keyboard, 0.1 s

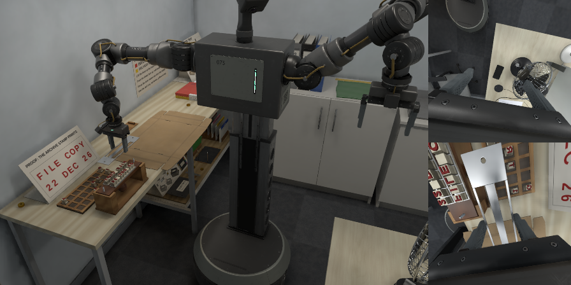R -447 836 1328, 0 100 0, -93 0 37, 59. L 464 474 845, 0 100 0, 91 0 -41, 110. Base. Camera 976, -1 52 85, 100 2 0

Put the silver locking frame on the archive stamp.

R> d5 r3 s23 x11
